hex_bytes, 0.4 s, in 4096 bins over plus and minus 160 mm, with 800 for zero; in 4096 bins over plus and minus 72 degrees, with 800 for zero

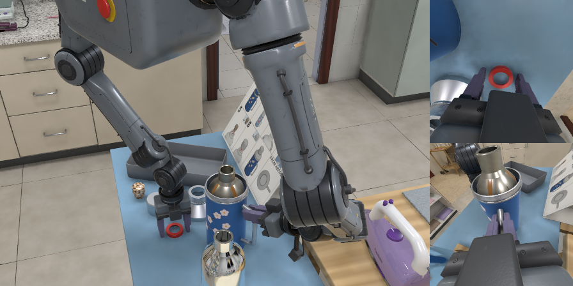R 86 862 884, -66 42 63, 69 0 72, 13. L -122 1018 979, 0 100 0, -96 0 -27, 64. Base. Camera 1030, 0 59 81, 100 1 0

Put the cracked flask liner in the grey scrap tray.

800800800800800800FFF8098066DB7FE85B81D512800800800
